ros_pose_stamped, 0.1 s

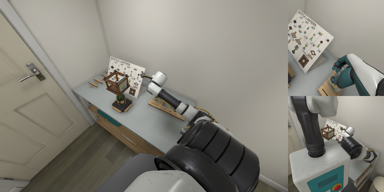R 476 -505 941, 24 3 -97, 61 -78 12, 18, tips 15 30 125, 24 64 125, 6 64 126, -10 40 66, -21 39 59. Base. Head -41 46. Camera 61 -58 1476, 51 -45 -73, -66 -75 1
pose: {position: {x: 0.4755, y: -0.5047, z: 0.9415}, orientation: {x: 0.936, y: 0.331, z: 0.120, w: 0.024}}
gripper: {position: 0.0182}
thumb: {thumb_x: 0.0150, thumb_y: 0.0305, thumb_z: 0.1247}
index: {index_x: 0.0241, index_y: 0.0635, index_z: 0.1253}
middle: {middle_x: 0.0062, middle_y: 0.0638, middle_z: 0.1258}
ring: {ring_x: -0.0095, ring_y: 0.0402, ring_z: 0.0659}
little: {little_x: -0.0213, little_y: 0.0393, little_z: 0.0592}
base: {forward: 0.0000, left: 0.0000, turn_left: 0.000}
head: {pan: -0.718, tilt: 0.802}

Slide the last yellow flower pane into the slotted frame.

pose: {position: {x: 0.4595, y: -0.5325, z: 0.9084}, orientation: {x: 0.962, y: 0.246, z: 0.116, w: 0.030}}
gripper: {position: 0.0181}
thumb: {thumb_x: 0.0148, thumb_y: 0.0307, thumb_z: 0.1252}
index: {index_x: 0.0241, index_y: 0.0636, index_z: 0.1253}
middle: {middle_x: 0.0062, middle_y: 0.0637, middle_z: 0.1258}
ring: {ring_x: -0.0095, ring_y: 0.0401, ring_z: 0.0659}
little: {little_x: -0.0214, little_y: 0.0397, little_z: 0.0591}
